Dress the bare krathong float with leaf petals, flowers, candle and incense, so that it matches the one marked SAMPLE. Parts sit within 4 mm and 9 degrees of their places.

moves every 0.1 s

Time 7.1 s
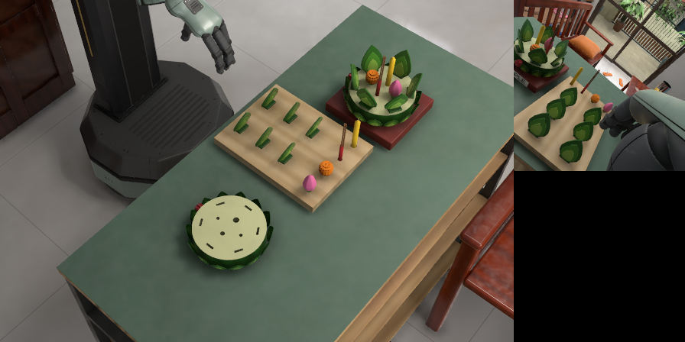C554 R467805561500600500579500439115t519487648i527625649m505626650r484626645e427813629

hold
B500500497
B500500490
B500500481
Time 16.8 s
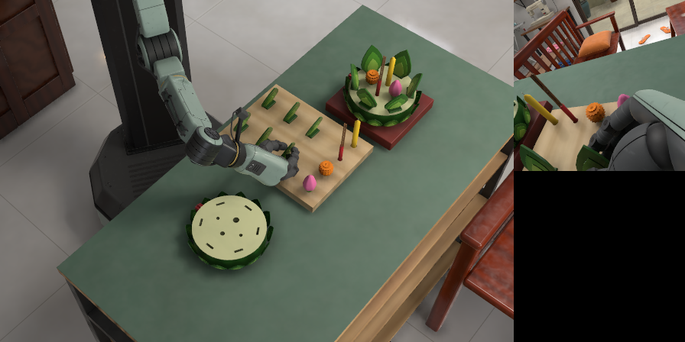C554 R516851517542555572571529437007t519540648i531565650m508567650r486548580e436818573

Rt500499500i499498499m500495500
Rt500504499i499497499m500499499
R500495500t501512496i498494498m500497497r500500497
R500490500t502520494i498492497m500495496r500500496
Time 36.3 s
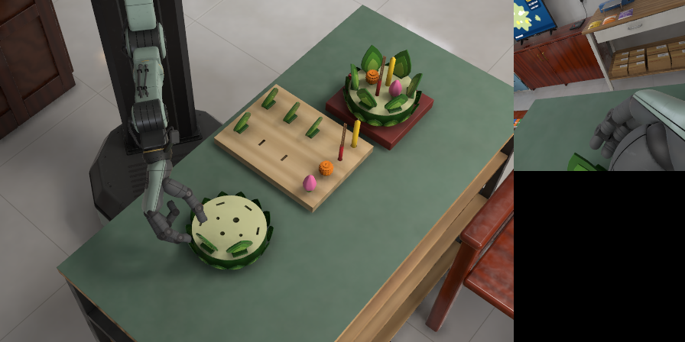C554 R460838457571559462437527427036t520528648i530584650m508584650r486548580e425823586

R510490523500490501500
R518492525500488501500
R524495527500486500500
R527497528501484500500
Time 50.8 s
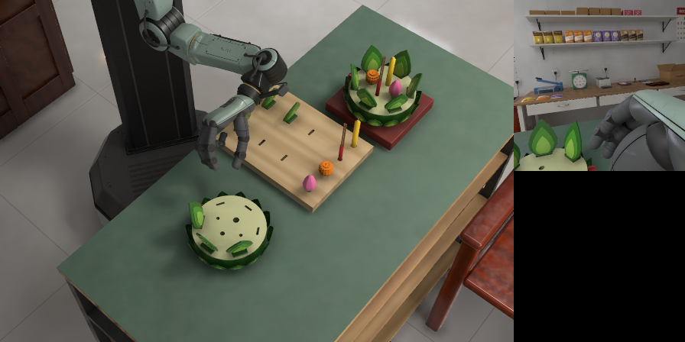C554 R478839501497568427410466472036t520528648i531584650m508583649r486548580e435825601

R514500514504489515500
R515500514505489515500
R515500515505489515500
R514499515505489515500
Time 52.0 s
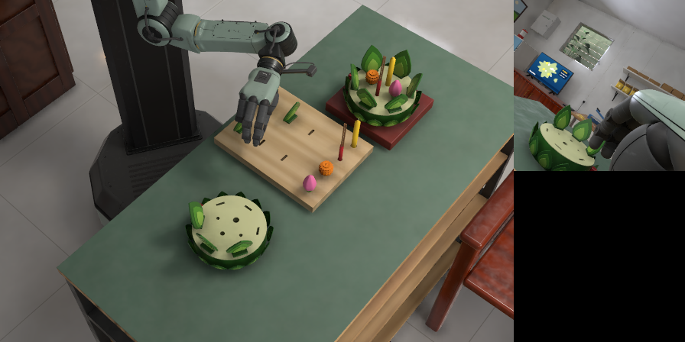C554 R497839521478576439474435428036t520528648i531584650m508583649r486548580e433826607

R515501515507491514500
R514501514507490514500
R514501515508490515500
R514500515508490515500
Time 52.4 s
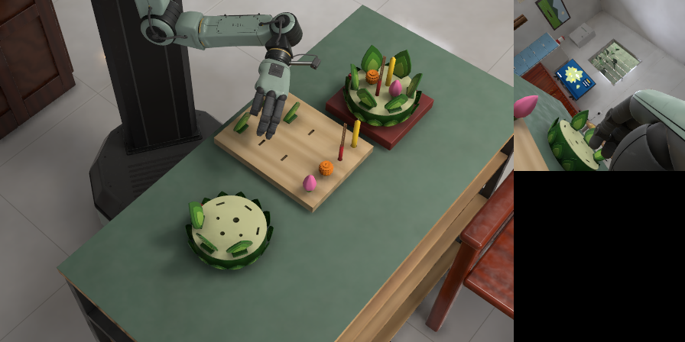C554 R503840528469577444499441420036t520528648i531584650m508583649r486548580e435826607

R515501515508490514500
R515501515508491514500
R515500515508491514500
R515501515508491514500
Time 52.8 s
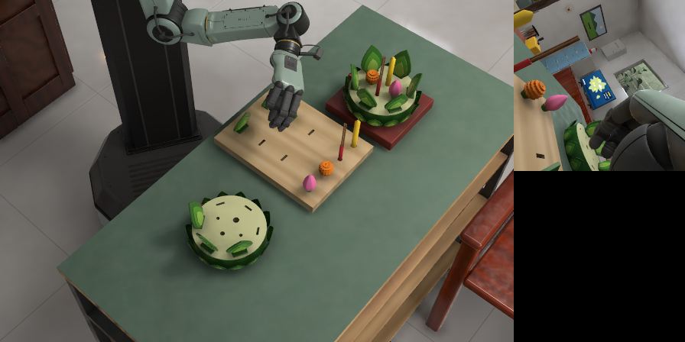C554 R509840535460575448523453415036t520528648i531584650m508583649r486548580e439825607

R514500515508490514500
R514500515508490514500
R515500515509491514500
R515500515509491514500
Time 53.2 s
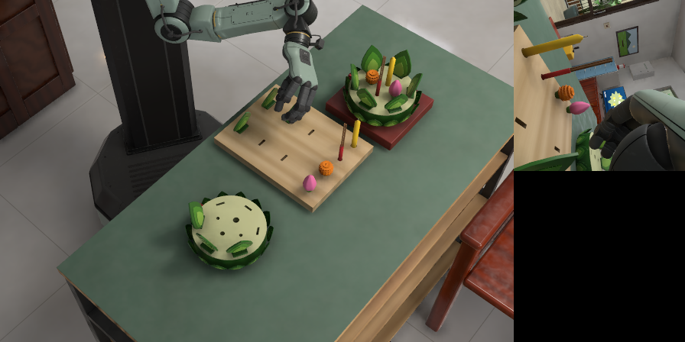C554 R515840541451571450544471415036t520528648i531584650m508583649r486548580e444824607

R515500516509491514500
R515500516509491514500
R515499515508491514500
R515499516508491514500
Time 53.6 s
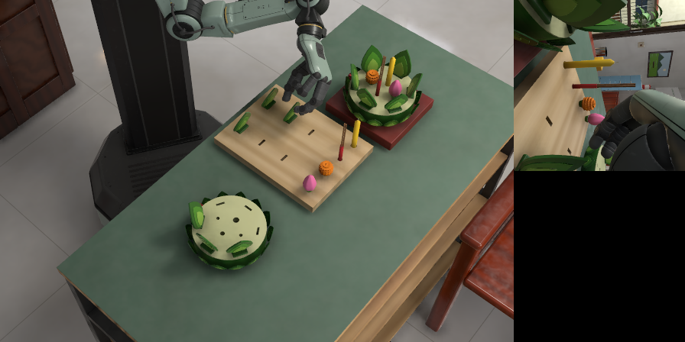C554 R522839548442566451560493420036t520528648i531584650m508583649r486548580e451822607

R515500516509491514500
R516500516509491514500
R515501516508491513500
R512503514507492512500
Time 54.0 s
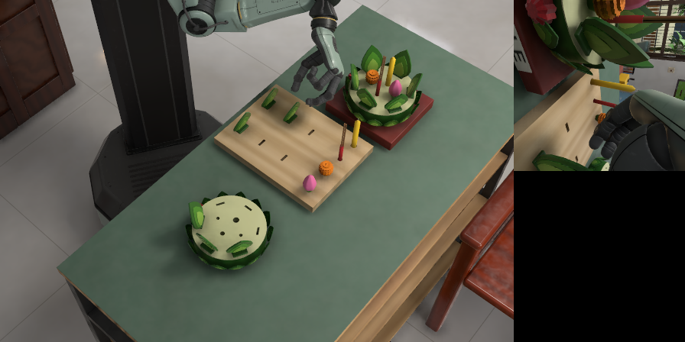C554 R528839556436558451569517430036t520528648i531584650m508583649r486548580e460819608

R507506509505494509500
R502509504504496506500
R497511500503498503500
R495510497
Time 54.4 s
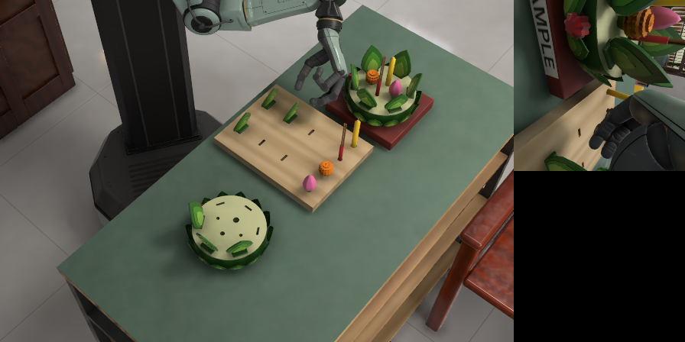C554 R530843558433554450571529436036t520528648i531584650m508583649r486548580e462818608

R496507497
hold
hold
hold
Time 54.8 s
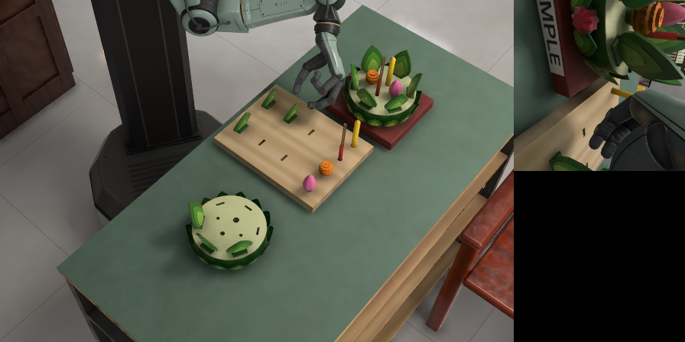C554 R529845557433555450571529436036t520528648i531584650m508583649r486548580e461819608

R496503496t500503500i500496500m500497500
R492507493t500504500i500495500m500496500
R488510491500500501500i500495500m500496500
R487512491t500503500i500495500m500496500
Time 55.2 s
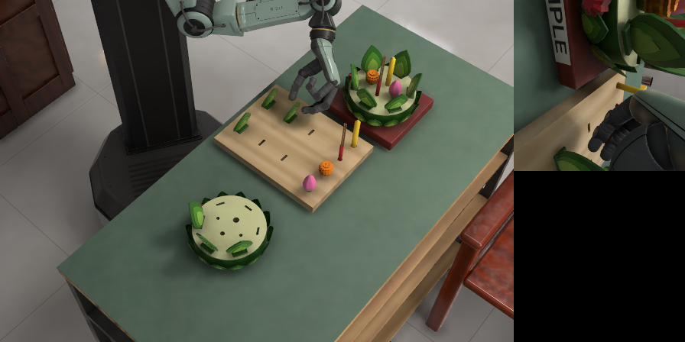C554 R525848554433554450571529436028t520532648i531579650m508579649r486548580e458820607

R490511492t500503500i500495500m500496500
R492508494i500495500m500496500
R495505497t499503500i500495500m500496500
Rt499503500i500495500m500496500
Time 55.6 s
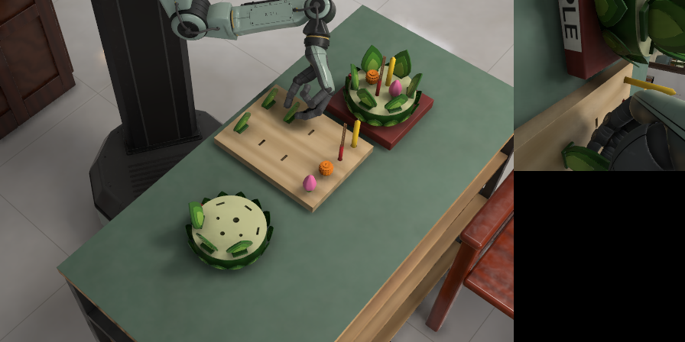C554 R522851552433554450571529436020t520535648i531572650m508574649r486548580e454821607

Rt500504500i500494500m500496500
Rt500504501i500494500m500496501
Rt500504500i500494499m500496500
Rt500504500i500494500m500495500
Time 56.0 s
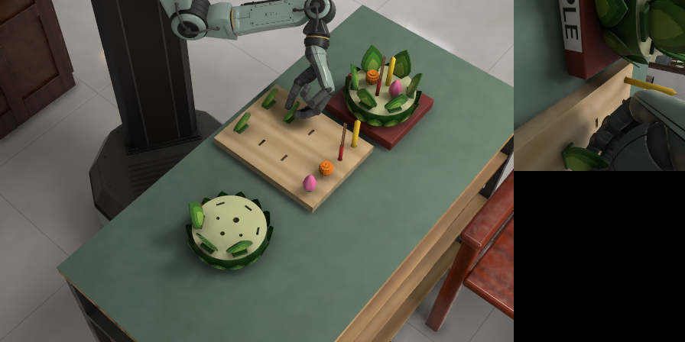C554 R522851552433554450571529436009t519539649i531566650m508569650r486548580e454821607

Rt500506500m500494500
R500499500t500501500i499500500
R500495500m500495500
R500490500t501509497i498493498m500498498r500500499
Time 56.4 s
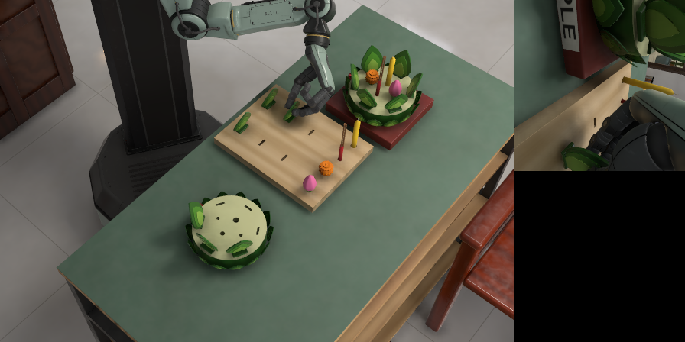C554 R522850552433554450571529436006t519539649i531566650m508564650r486548580e454821607

R500486500t501516495i498489497m499496497r500500497
R500483500t502522493i498487496m499494496r500500496
R500485500t502520493m499493496
R500488500r500500496
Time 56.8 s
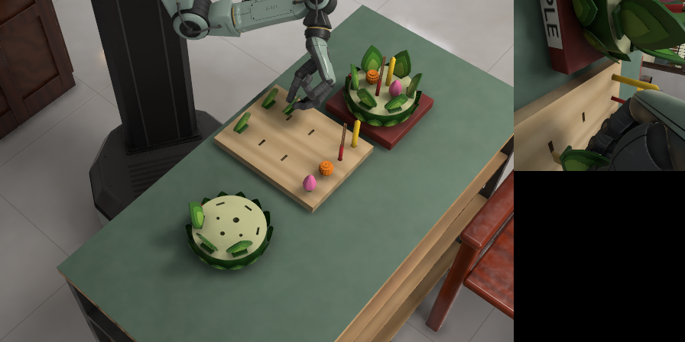C554 R522843552433554450571529436003t519542648i532563651m508565649r486548576e455821607

R499493500m500492496
Rr500500497
Rr500501497
hold
R500500499r500501497
